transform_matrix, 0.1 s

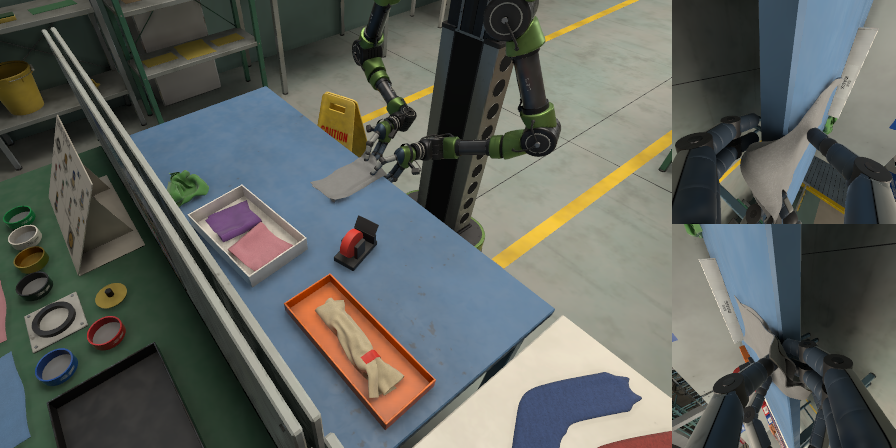R 330 -43 7, 84 25 -49, -50 0 -87, 0, tips 0 -7 147, 12 7 148, -12 6 148. L 361 44 -7, 84 -23 -49, 50 0 87, 52, tips 0 34 145, 12 -35 146, -12 -35 146. Base. Camera 1140 888 944, -40 -57 -72, -80 60 -3
right matrix: 0.215 -0.500 0.839 0.330 -0.969 -0.003 0.246 -0.043 -0.120 -0.866 -0.485 0.007; gripper: 0.000; thumb: 0.000 -0.007 0.147; index: 0.012 0.007 0.148; middle: -0.012 0.006 0.148
left matrix: 0.204 0.501 0.841 0.361 0.972 -0.002 -0.234 0.044 -0.115 0.865 -0.488 -0.007; gripper: 0.052; thumb: 0.000 0.034 0.145; index: 0.012 -0.035 0.146; middle: -0.012 -0.035 0.146
base: 0.000 0.000 0.000

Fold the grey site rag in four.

right matrix: 0.214 -0.500 0.839 0.331 -0.969 -0.003 0.246 -0.043 -0.120 -0.866 -0.486 0.007; thumb: 0.000 0.015 0.135; index: 0.012 -0.010 0.139; middle: -0.012 -0.010 0.140
left matrix: 0.204 0.501 0.841 0.350 0.972 -0.002 -0.234 0.044 -0.115 0.865 -0.488 -0.007; gripper: 0.046; thumb: 0.000 0.031 0.145; index: 0.012 -0.032 0.146; middle: -0.012 -0.031 0.147
